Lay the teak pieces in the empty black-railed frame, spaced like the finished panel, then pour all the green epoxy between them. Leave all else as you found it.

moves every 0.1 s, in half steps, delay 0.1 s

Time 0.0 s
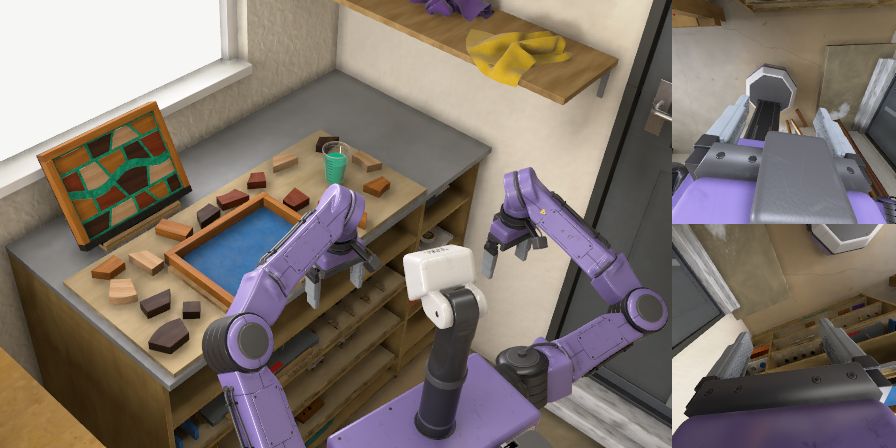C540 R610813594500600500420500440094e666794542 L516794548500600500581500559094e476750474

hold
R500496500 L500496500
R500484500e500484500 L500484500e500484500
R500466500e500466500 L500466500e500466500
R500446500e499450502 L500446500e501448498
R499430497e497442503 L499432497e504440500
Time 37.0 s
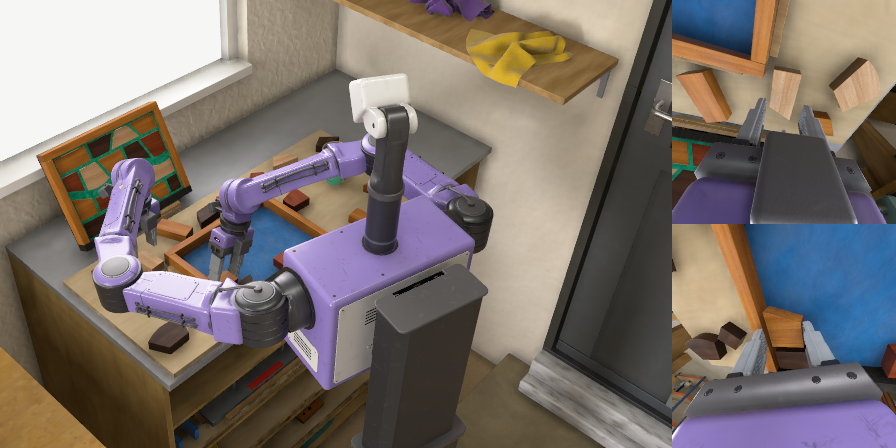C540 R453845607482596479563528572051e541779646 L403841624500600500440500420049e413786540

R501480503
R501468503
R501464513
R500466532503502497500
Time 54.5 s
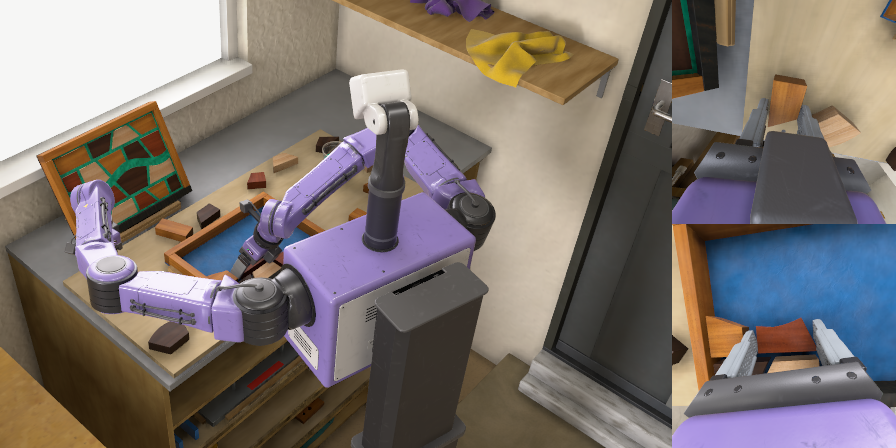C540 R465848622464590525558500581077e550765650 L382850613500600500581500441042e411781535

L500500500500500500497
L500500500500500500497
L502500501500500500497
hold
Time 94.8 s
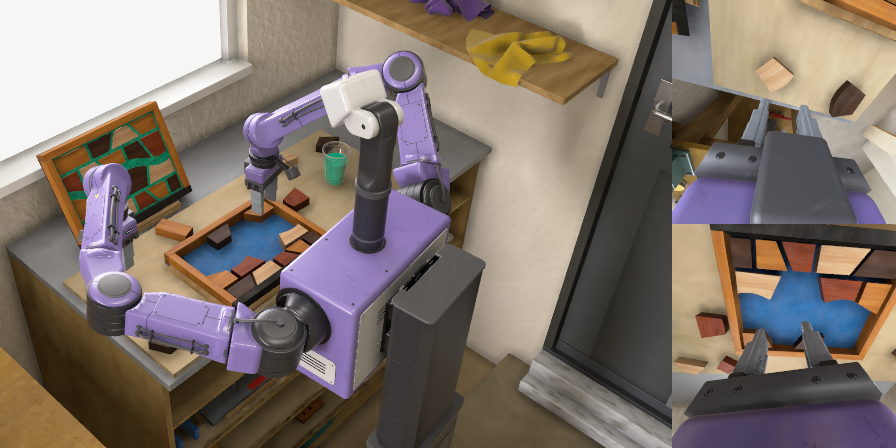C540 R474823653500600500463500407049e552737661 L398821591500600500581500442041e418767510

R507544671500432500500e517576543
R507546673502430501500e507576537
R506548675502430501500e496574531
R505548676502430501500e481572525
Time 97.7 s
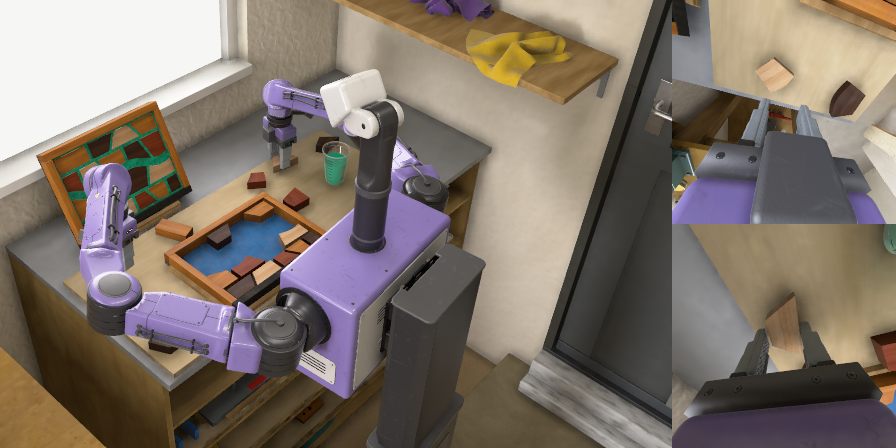C540 R478849728500600500561500421043e534776667 L398821591500600500581500442041e418767510

R500500500500500500497
hold
R500500500500500500497
hold
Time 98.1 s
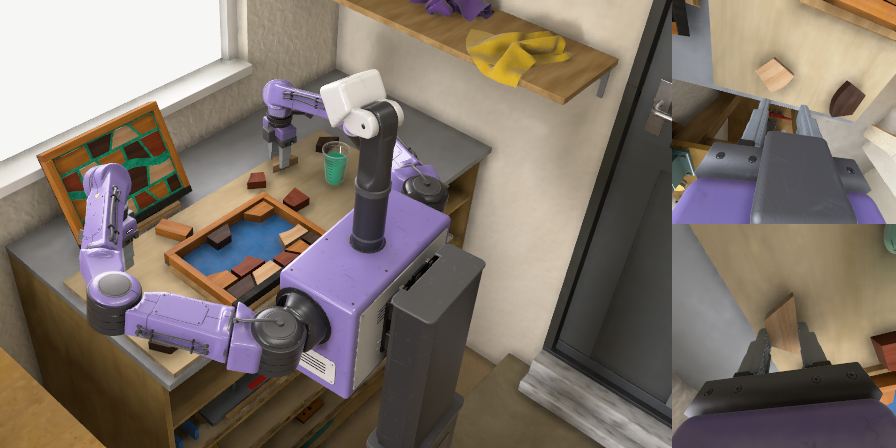C540 R478850728500600500561500421039e533777667 L398821591500600500581500442041e418767510

R500498500500500500497
hold
hold
R501486498
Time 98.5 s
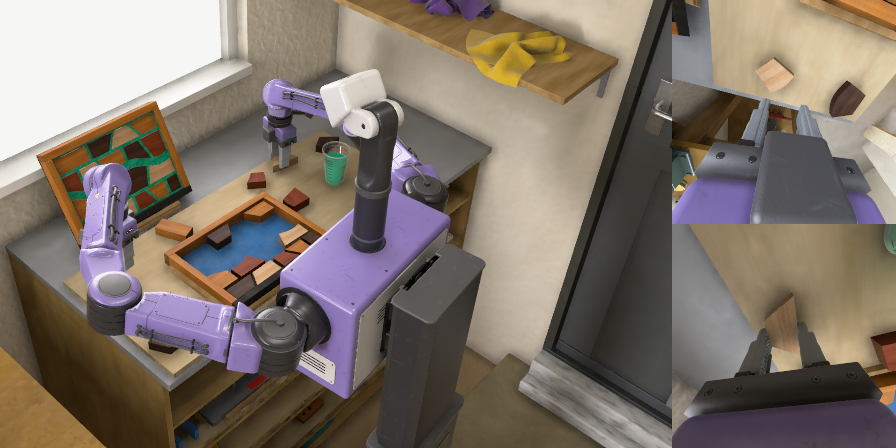C540 R478849728500600500561500421038e533777667 L398821591500600500581500442041e418767510

R501470498
R500448500
R500432496
R494430478500498500500
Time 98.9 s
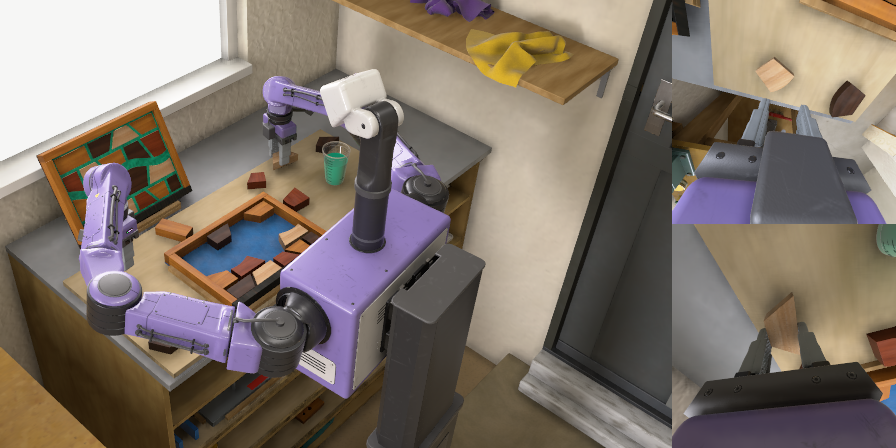C540 R478845728500600500561500421038e535773668 L398821591500600500581500442041e418767510

R487438452500496500500
R478458416500494500500e551448512
R469478384498490499500e555454507
R464492359498488499500e545460505
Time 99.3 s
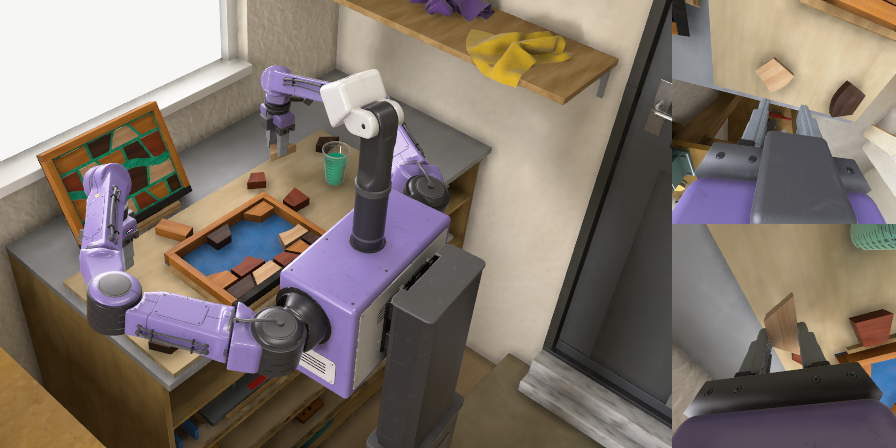C540 R476836720500600501563500422038e542764669 L398821591500600500581500442041e418767510

R459498344498488499500e532464500
R457500337500488500500
R456500334500488500500
R456500334498486499500
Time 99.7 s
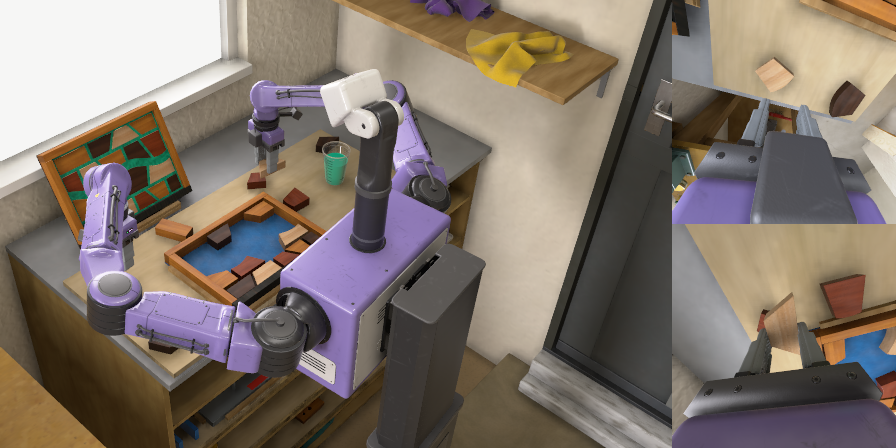C540 R469835696500600501568501427038e546758669 L398821591500600500581500442041e418767510

R456500334498486499500e474474485
R457502339498486499500e464480483
R459504348497488501500
R467514373498490499500
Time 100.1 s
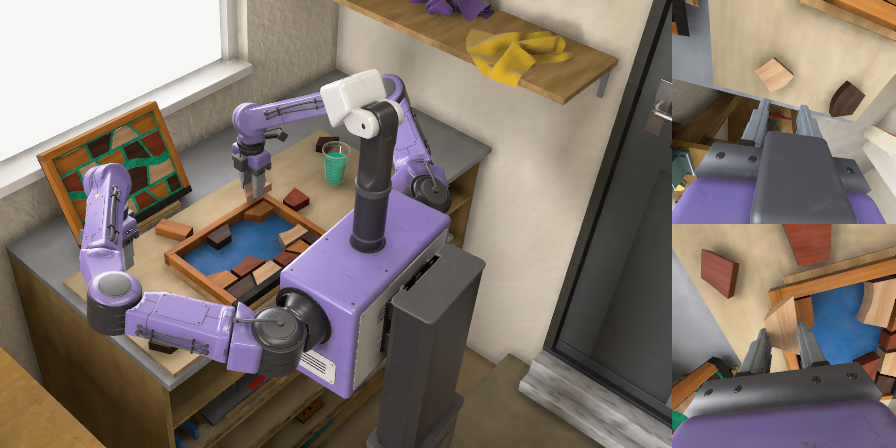C540 R462835671500600501573501432038e541754666 L398821591500600500581500442041e418767510

R475522402498492499500
R485522440
R492514471
hold
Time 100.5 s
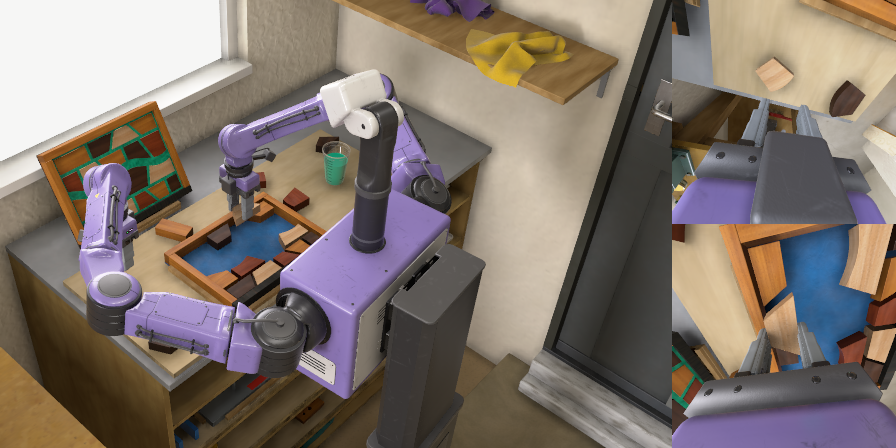C540 R458838655501600501576500435038e535753664 L398821591500600500581500442041e418767510

hold
R500500500499500502500
hold
hold
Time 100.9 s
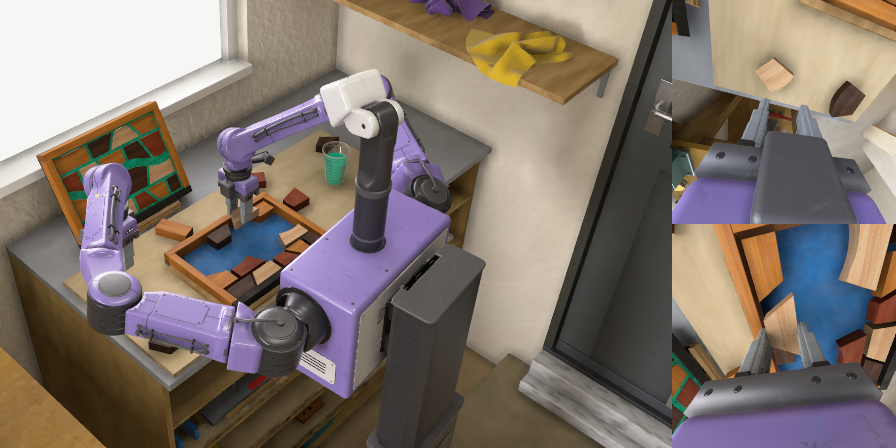C540 R458838655500600500576500435038e536753664 L398821591500600500581500442041e418767510

hold
R501506496
R503512493
R503526493
R502536494
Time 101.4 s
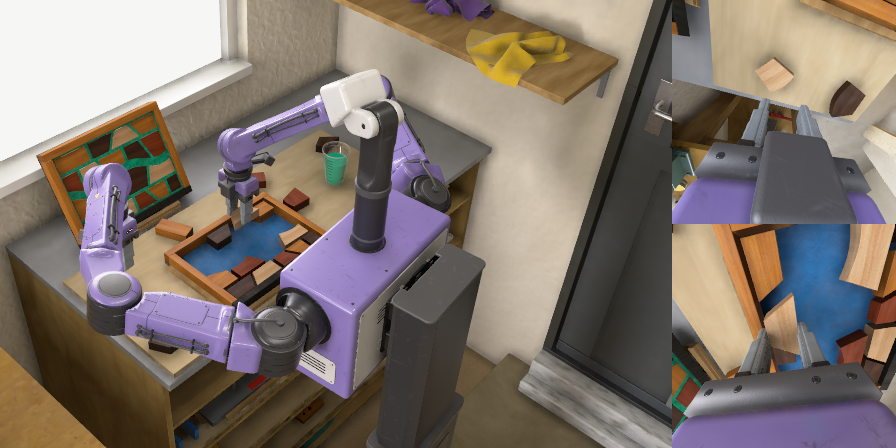C540 R458840654500600500576500435038e535754664 L398821591500600500581500442041e418767510

R501544498
R500544500e492522503
R500534500e492520503
R500524500e497516503
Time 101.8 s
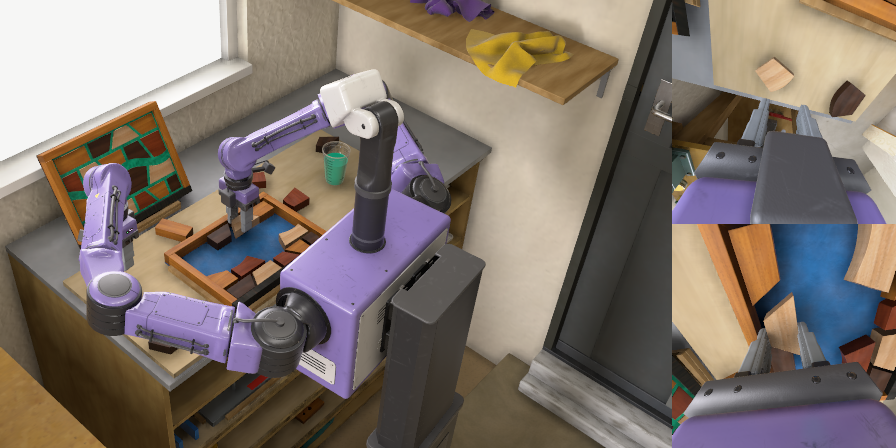C540 R458846654500600500576500435038e534757664 L398821591500600500581500442041e418767510

hold
R501506498500500500503
hold
R501498498502500501500
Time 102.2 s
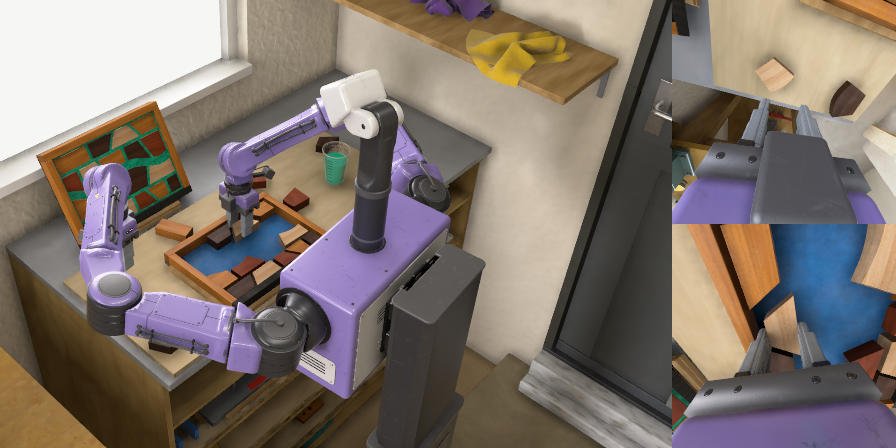C540 R458848654500600500576500435041e533758665 L398821591500600500581500442041e418767510

R502492501510500513500
R502486501521500523500
R502484501529502535500
R503484499532500539500e541472505
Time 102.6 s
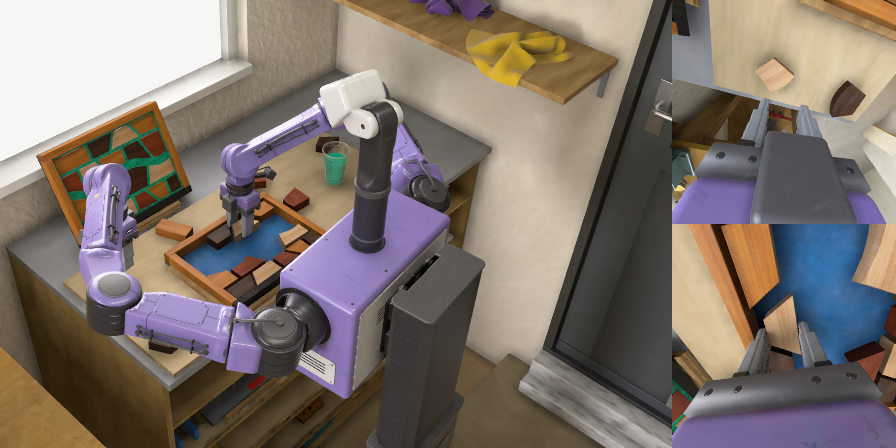C540 R458847654493600507576510435041e537755665 L398821591500600500581500442041e418767510

R506488502527500534500
R510492506520500525500
R507496509
R503498508506500507500
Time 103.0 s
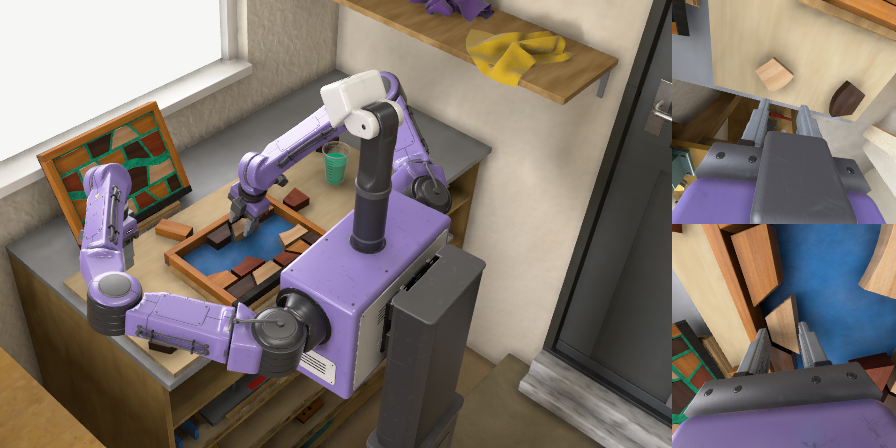C540 R459846654475595521572532438041e543752666 L398821591500600500581500442041e418767510

R494500509
R487500510
R484500513
R484500513
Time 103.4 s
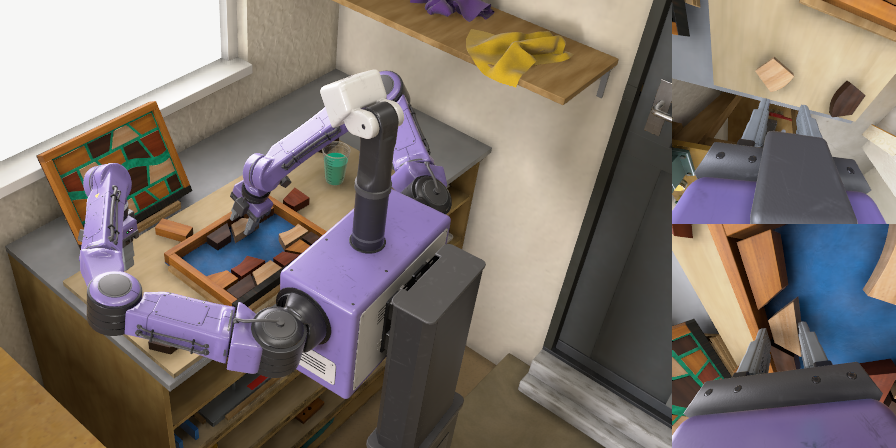C540 R458845656474594523571535439041e542753666 L398821591500600500581500442041e418767510

R490500509
hold
R500492500
R503486497499500497500
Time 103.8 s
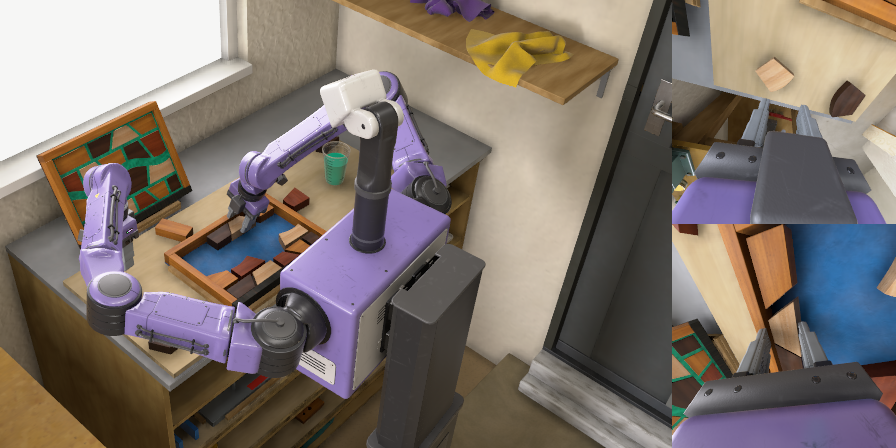C540 R457845657474594522571534439041e541753666 L398821591500600500581500442041e418767510

R506474496495500491500
R508468497487500484500
R518466509482500480500
R533470524479502477523
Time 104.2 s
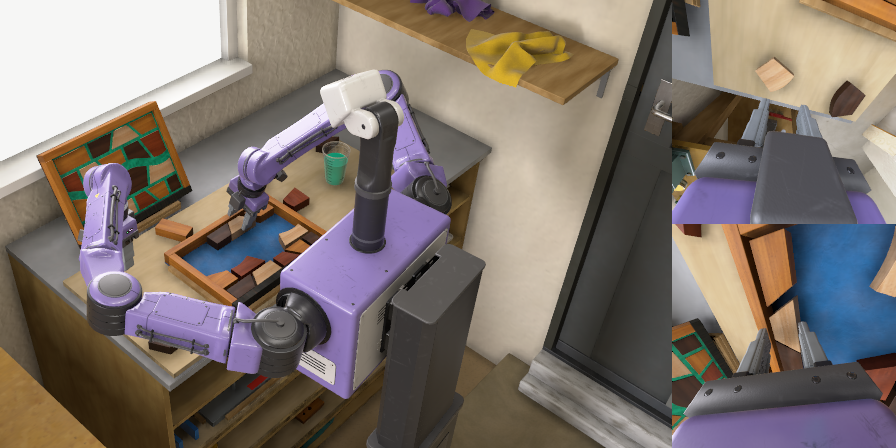C540 R458842657479596519573529438041e542751665 L398821591500600500581500442041e418767510

R558480549477504476500e545514518
R580488570477504476500e560522522
R595496587477506476500e570528524
R600500594480506479500
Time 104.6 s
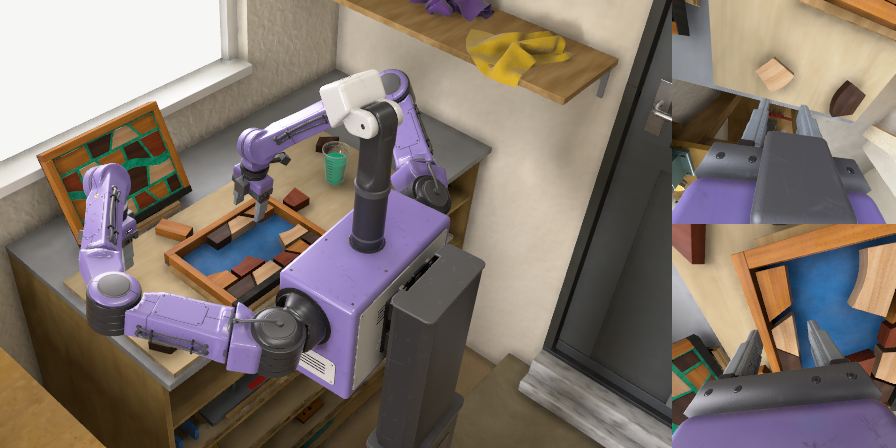C540 R467838665491599507574511434064e551753668 L398821591500600500581500442041e418767510

R599502597487506484500
R595502596493506491500
R580510581498506495500
R562518561
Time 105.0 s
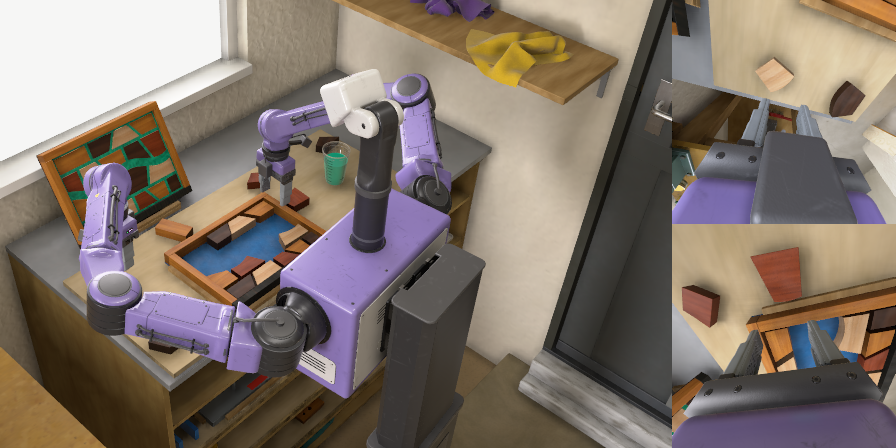C540 R482839680500600500572500431064e563757670 L398821591500600500581500442041e418767510

R537518536
hold
hold
hold
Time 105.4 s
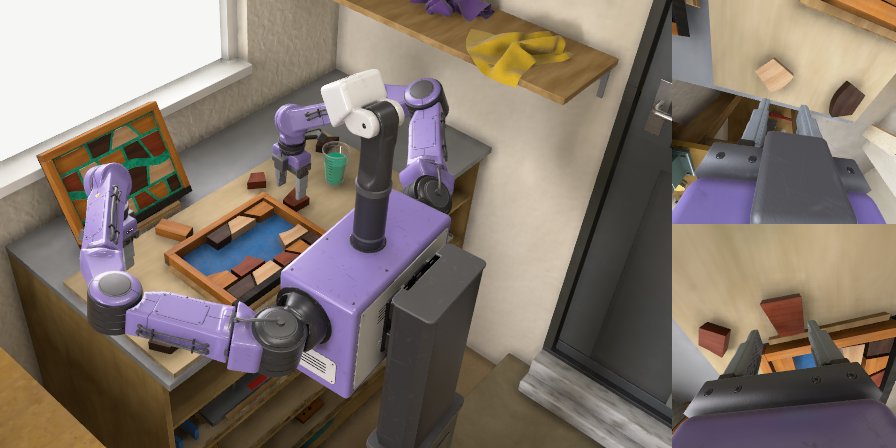C540 R488841686500600500571500430064e566758670 L398821591500600500581500442041e418767510

hold
hold
R509504504
R514510508
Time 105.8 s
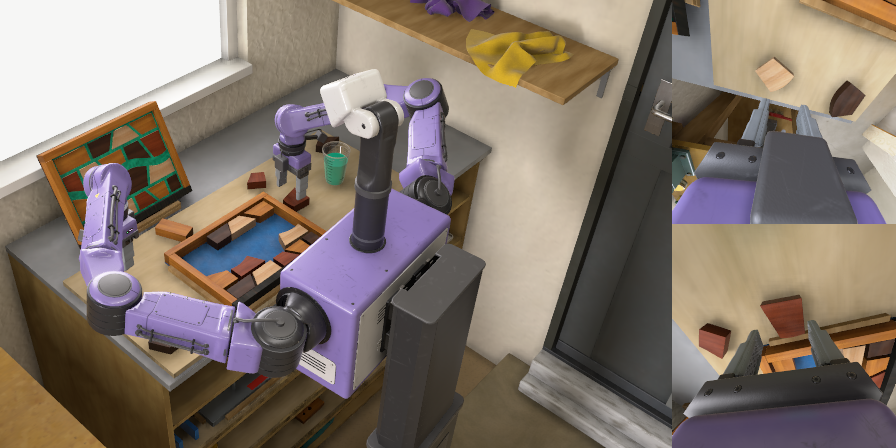C540 R489841686500600500571500430064e566758670 L398821591500600500581500442041e418767510

R516522509e514518503
R511532504
R506538502
R502538501502502501500
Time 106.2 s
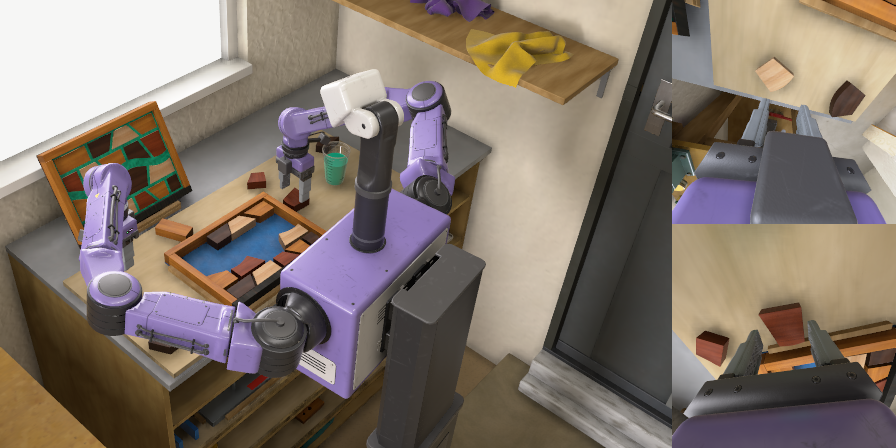C540 R491845687500600500571499430064e568761671 L398821591500600500581500442041e418767510

R500528500
R500520500
hold
R500504500500500500497
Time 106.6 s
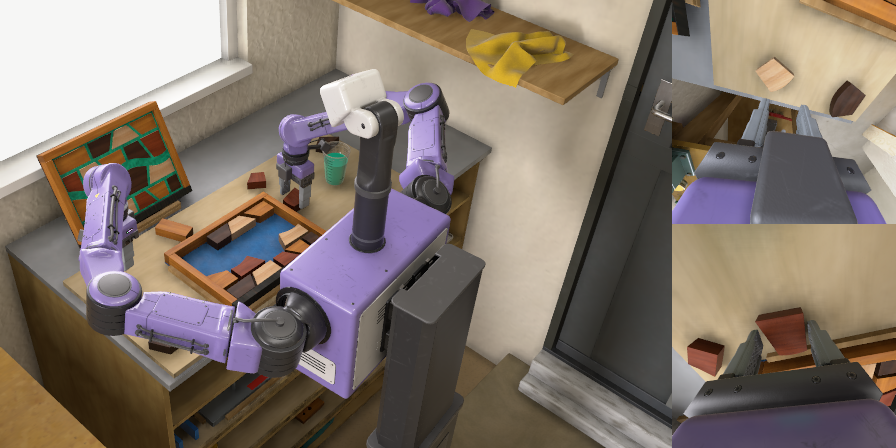C540 R491849687500600500571500429064e567762671 L398821591500600500581500442041e418767510

hold
R500500500500500500497
hold
R500500500500500500497
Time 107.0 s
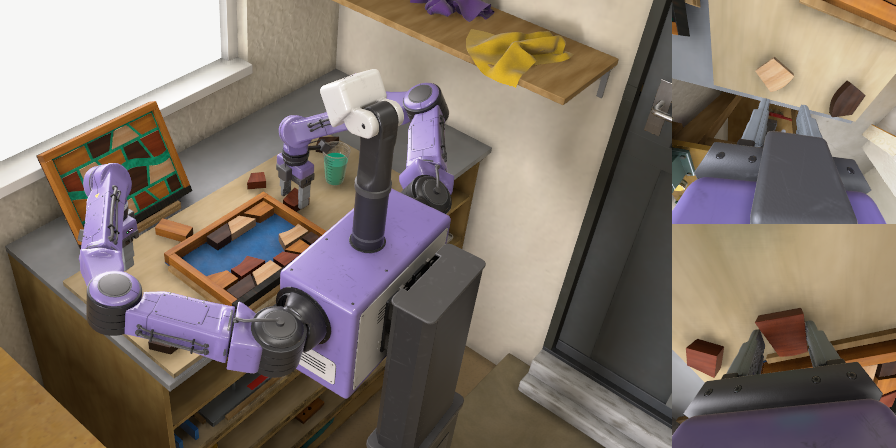C540 R491850687500600500571500429059e567762671 L398821591500600500581500442041e418767510

hold
R500500500500500500497
hold
R501500498500500500497
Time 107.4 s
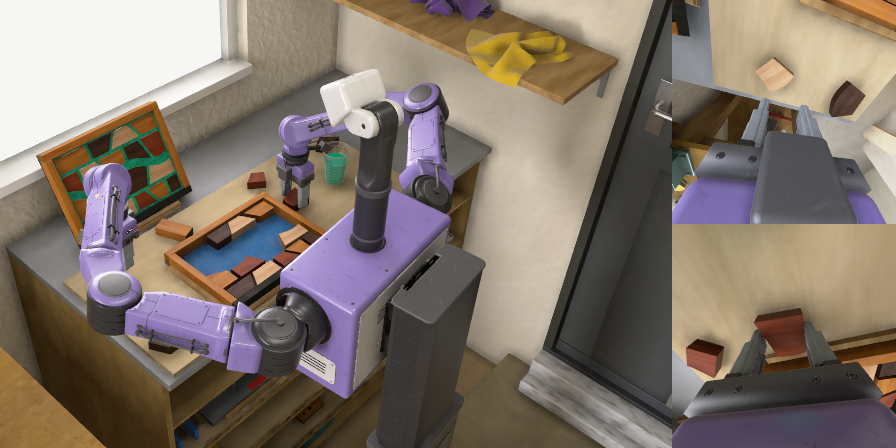C540 R491850687500600500571500429054e567762671 L398821591500600500581500442041e418767510

hold
R500498500 L501500503500498500500
R500486500 L506504517501484503500
R500470500 L511508537503466508500
R500448500 L519516566507440514500
R501432498500498500500 L525526589512416520507e517490567
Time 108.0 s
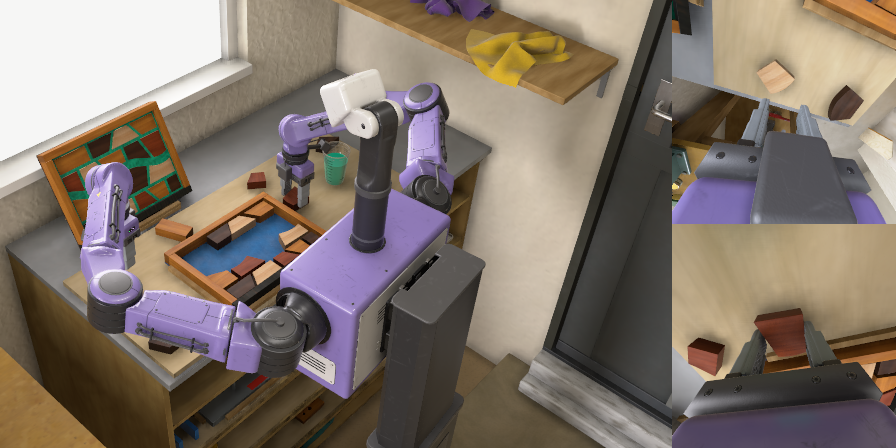C540 R491847687500600501571500429054e568761671 L399822594498600501587502451041e419766513

R497430492500486500500 L531534611517398522500e525492589
R492438482500470500500 L536542622522388521500e533498601
R484460470500446500500 L535548628528382522500e543502609
R478480457498426499500 L537552629532382521500
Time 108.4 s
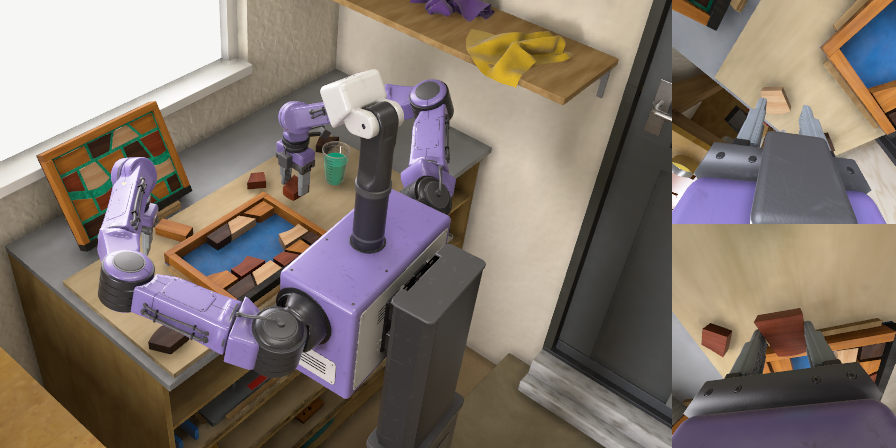C540 R490837686500600501577501436054e569758670 L404827611485599504599515504048e424765528

R474492447498410499500 L537554629538382519500
R472498441500402500500e480506503 L537550629542384519500e576520618
R471498439500398500500e477508504 L536538626545388516500e586528614
R469500438500396500500 L534526619545396516500e595536607
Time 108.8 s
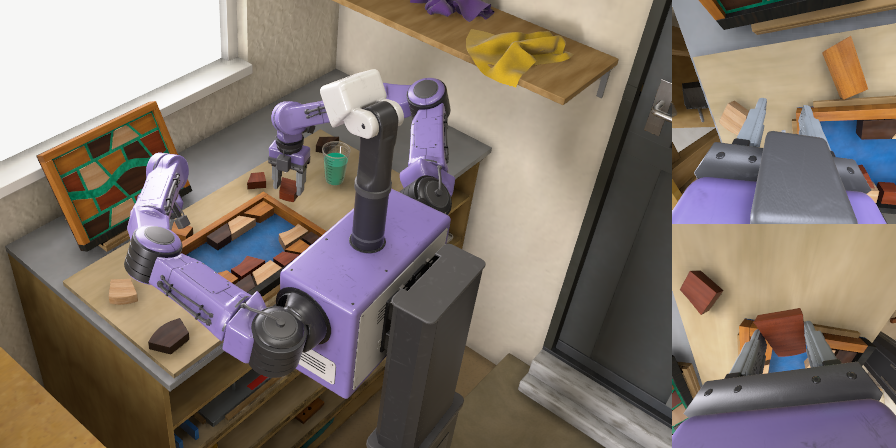C540 R486835678500600500598500479054e566759670 L410835632470595508574517565048e435768547

R469500438500394500500 L529522600542414513500
R469500438499394502500 L523522578535434510500
R471500439499398502500 L514518546523460507500
R472504441499404502500
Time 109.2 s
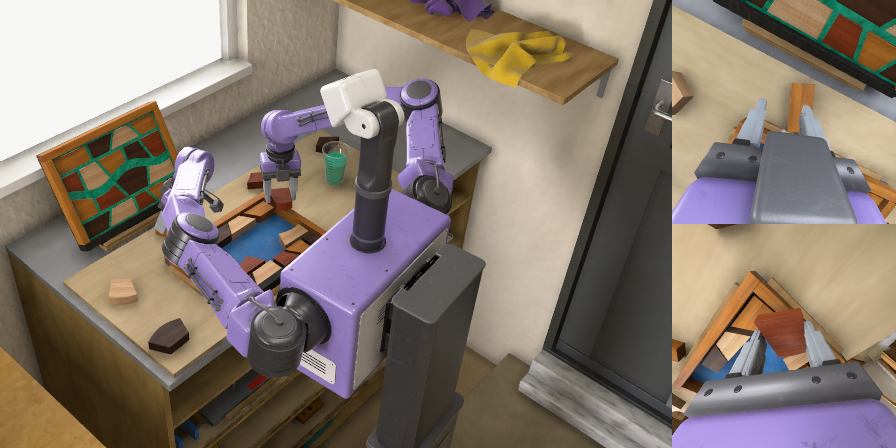C540 R481835668500600500593500537054e562759671 L415839647460591512535503594048e449773560

R476514452500420500500 L503504508
R482524463500438500500
R489520478500462500500
R496514490
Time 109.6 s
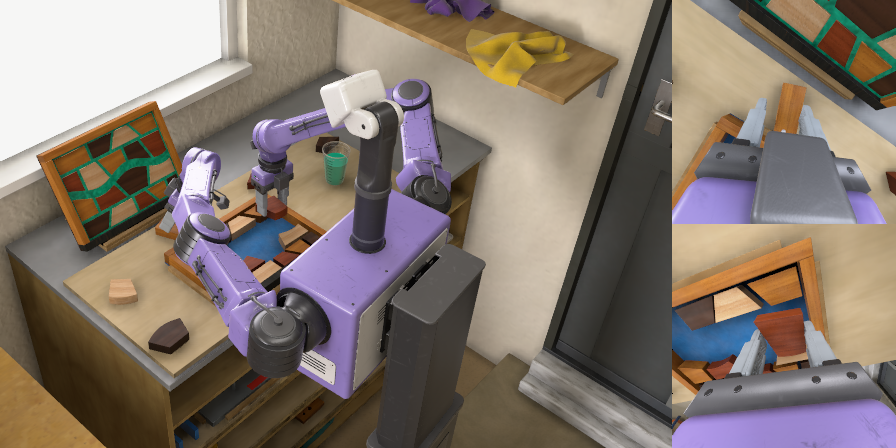C540 R477837660500600500569500573054e557760671 L415840649458590513530500595048e450774561

L500498500
hold
hold
hold
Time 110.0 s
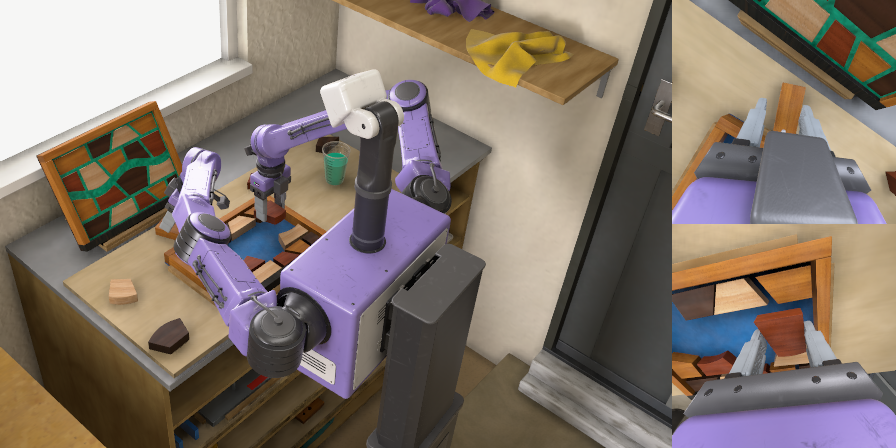C540 R477839660500600500565500576054e557760671 L415840649458590513530500595048e450774560

R507504503
R515512506e516514504
R515526506
R511536504
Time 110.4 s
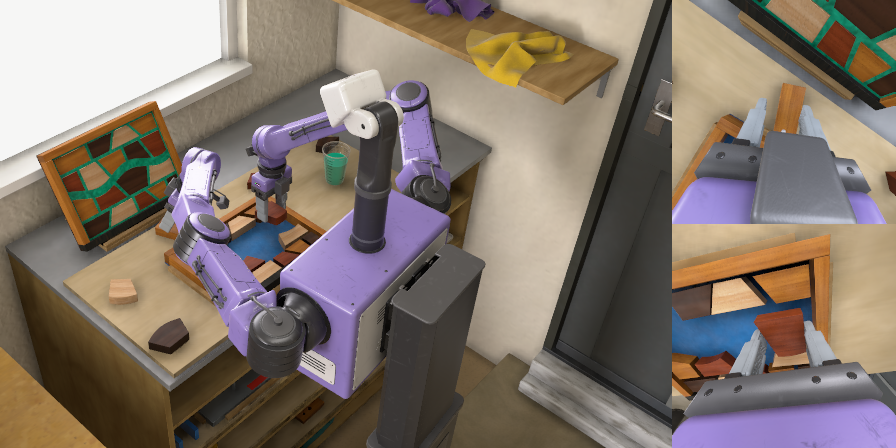C540 R478840660500600500565500576054e558762671 L415840649458590513530500595048e450774560

R504542501
R502542501
R500534500
R503524499
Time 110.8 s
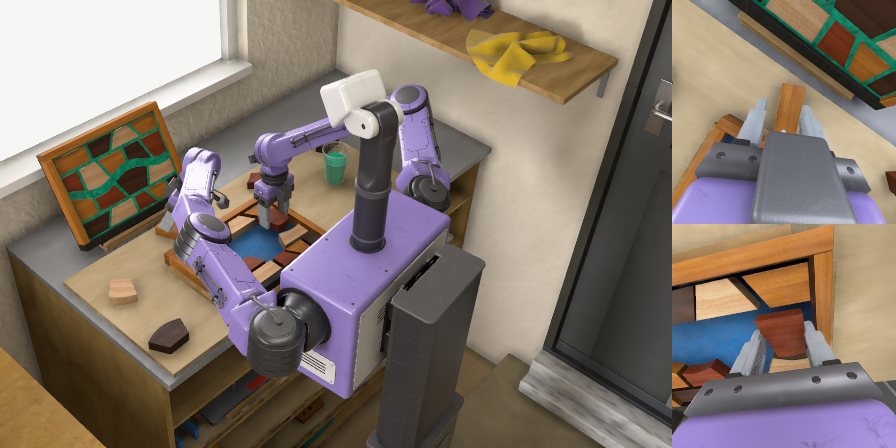C540 R479847661500600500565500576054e558764672 L415840649458590513530500595048e450774560

hold
R501504498500500500503
hold
R498498499503500499500
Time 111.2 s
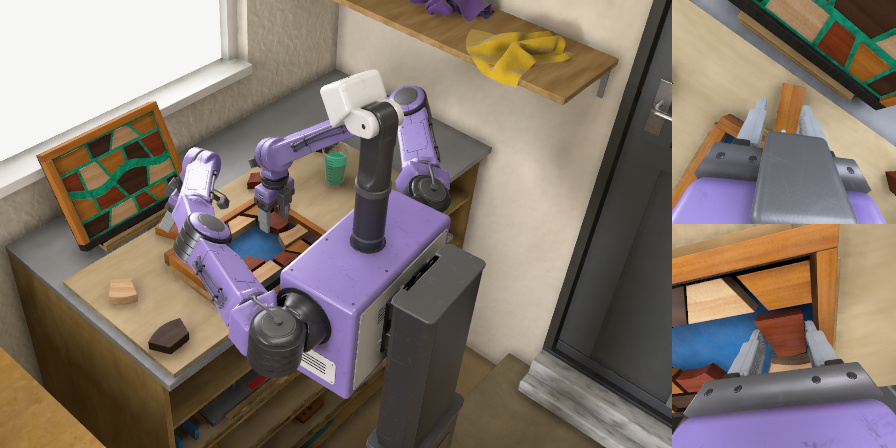C540 R479848660500600500565500576057e557765672 L415840649458590513530500595048e450774560

R500492500513500490500
R500484500523500479500
R498482499532500474500
R498484499532496474500e432468482
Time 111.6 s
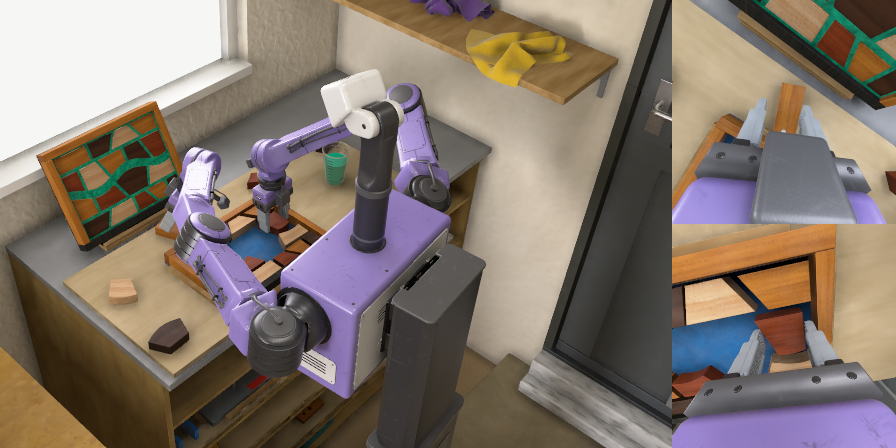C540 R479847661508599509565488575057e551761670 L415840649458590513530500595048e450774560

R495490502524482482500e455486489
R495494507513466490500
R496498509503454497500
R496500511500450500500
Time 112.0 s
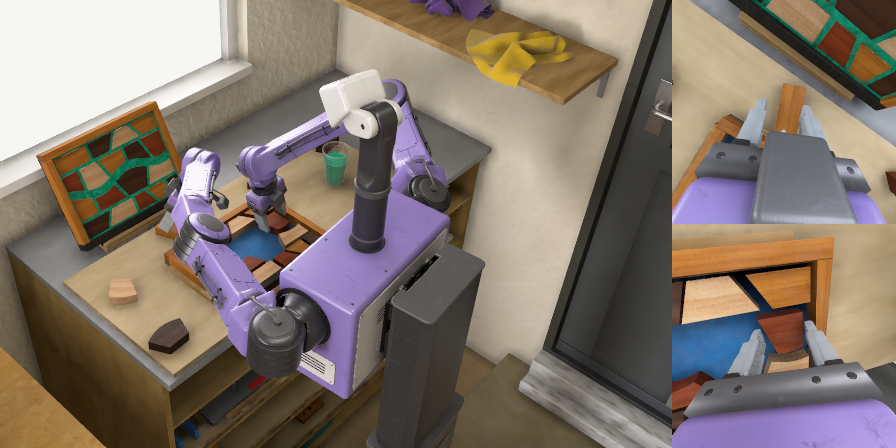C540 R478845661514597521552475582057e546760669 L415840649458590513530500595048e450774560

R497500507500462500500
R500500506
R504500506
R509500510
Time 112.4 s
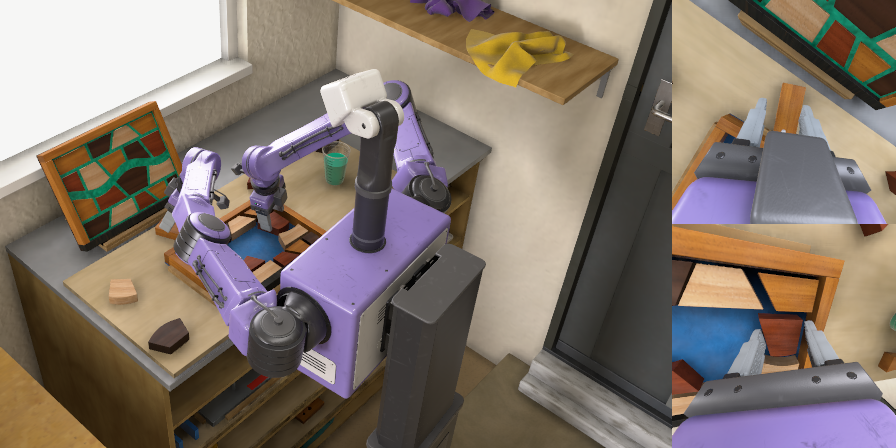C540 R478845662510597523538475589057e548761670 L415840649458590513530500595048e450774560

R510500513
R510500513
R507500509
R505498504
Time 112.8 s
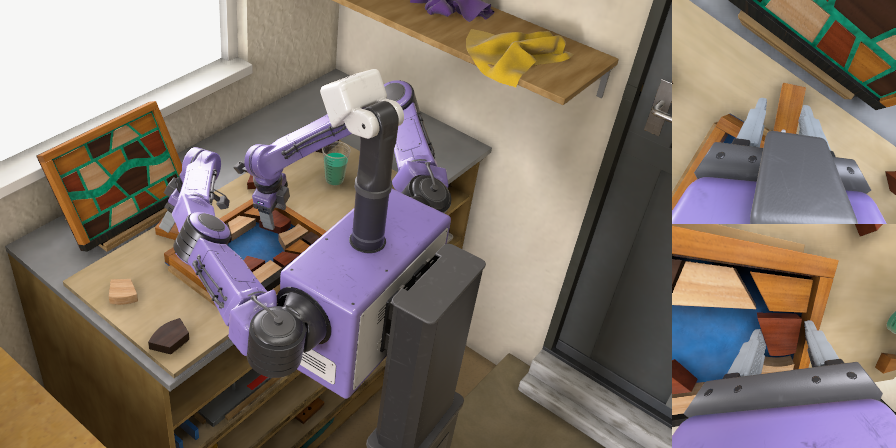C540 R480845664510597523538475589057e550761670 L415840649458590513530500595048e450774560

R500492500
R499484497
R499474497
R500466500500502500500
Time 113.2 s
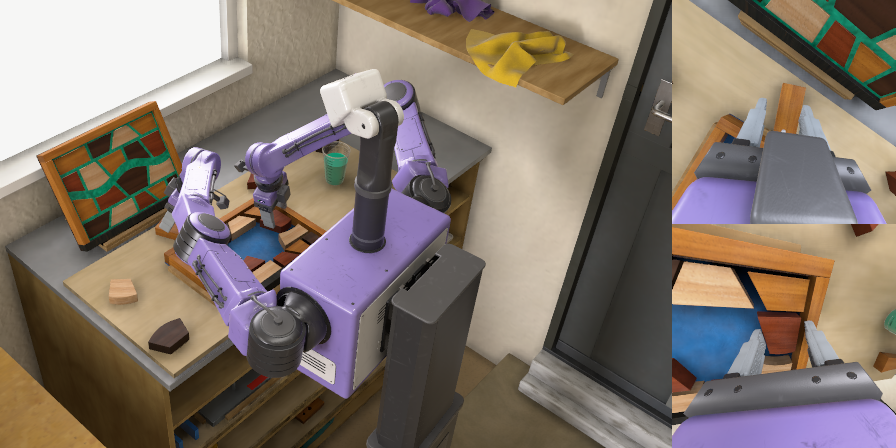C540 R480844664510597523538475589057e550760670 L415840649458590513530500595048e450774560

R499466523501510503500
R497470551502520505503
R497480595503536510500e524508505
R497490632505550515500e523516507
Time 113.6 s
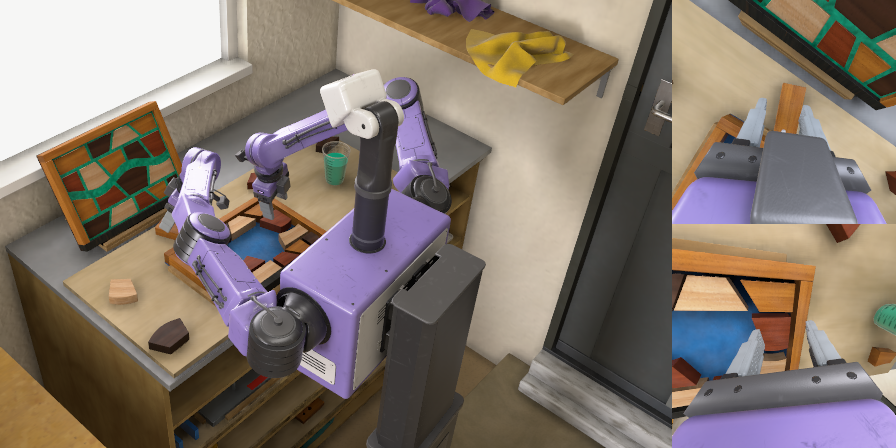C540 R479839671510597523546475585060e553758670 L415840649458590513530500595048e450774560

R501496660506562517500e519522507
R509500673505568519500e515520506
R519500675505570519500e511520504
R531500676507570520500e509522506
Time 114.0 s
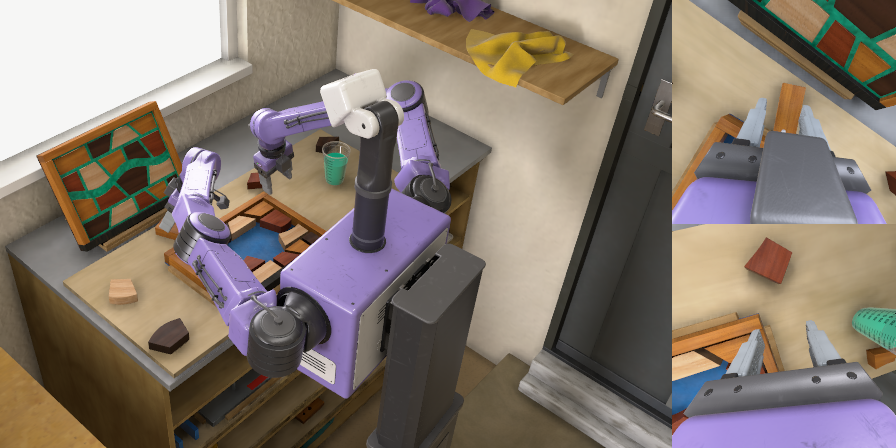C540 R480838697508597522575480563060e555762671 L415840649458590513530500595048e450774560

R546500671507572520500
R560500668507572520500
R573500662505572519500
R585500659505572519500
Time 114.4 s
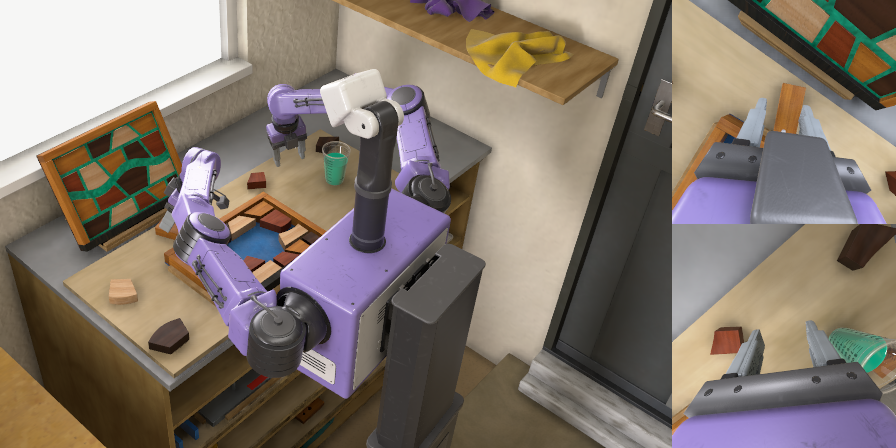C540 R488838723506597521595487528060e556765672 L415840649458590513530500595048e450774560

R593498651505570519500
R595500641506566517500e490530503
R585508616505556515500e487534501
R569516587504542510500
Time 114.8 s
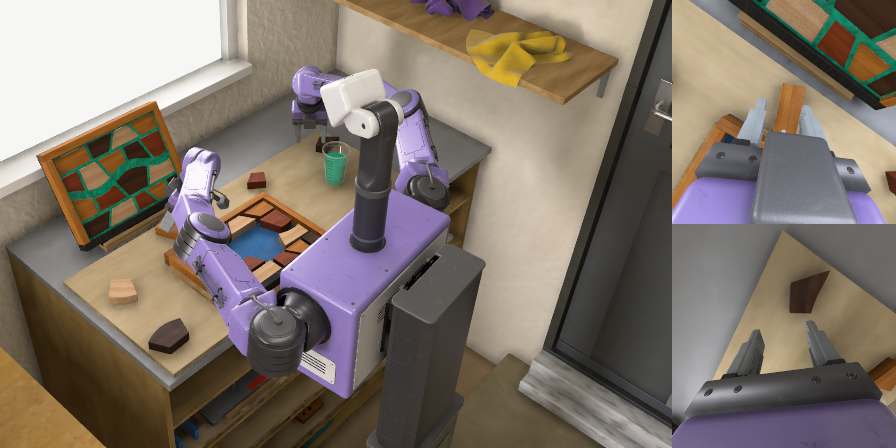C540 R503839746505598521600497492060e555769672 L415840649458590513530500595048e450774560

R543516554503526508500
hold
hold
hold
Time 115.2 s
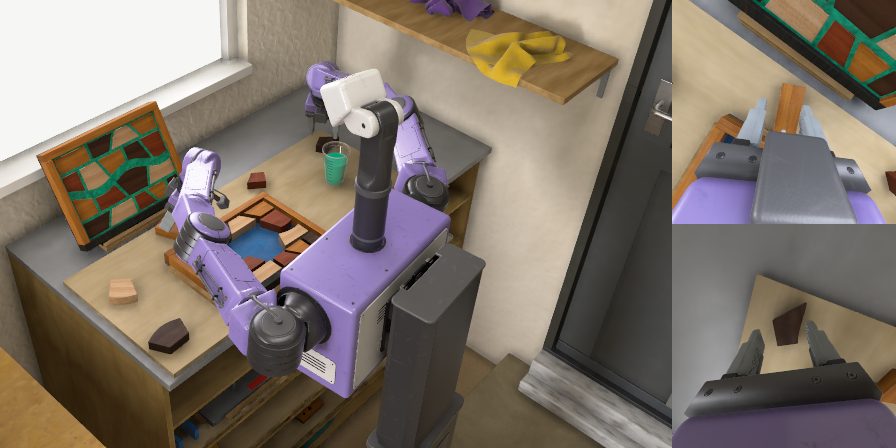C540 R509841753504598522598500481060e553772672 L415840649458590513530500595048e450774560

R500500500
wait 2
L507500505
L512500507500502500500
L519500512500504500500
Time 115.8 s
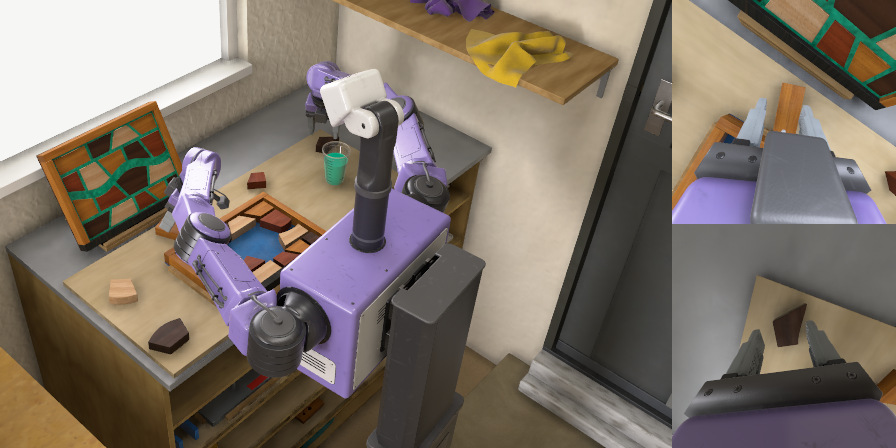C540 R509841753504597522598500481060e553772672 L416840650458590513530500595048e451774561

L519500512500506500500
hold
hold
hold
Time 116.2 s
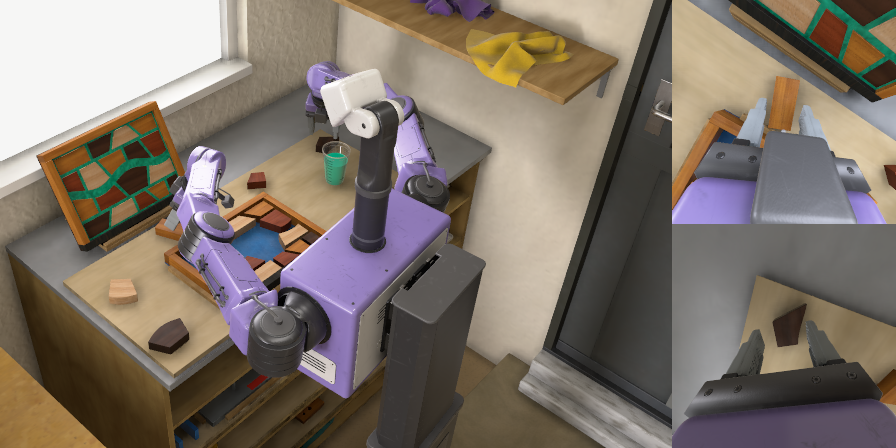C540 R509841753504597522598500481060e553772672 L418840651458590514533500595048e452774562

hold
L501514503500502500500
L500530504
L500542504
L499542502
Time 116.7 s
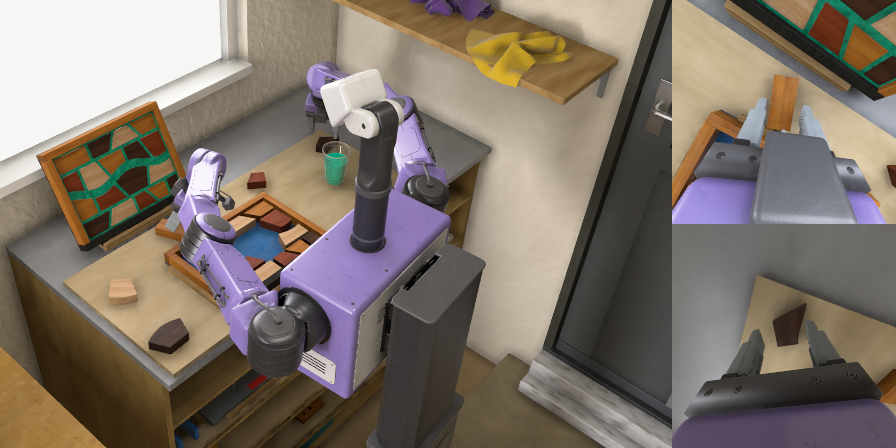C540 R509841753504597522598500481060e553772672 L419844652459590514533500594048e453777563

L500534500
L501528498
L498518499
L500512500
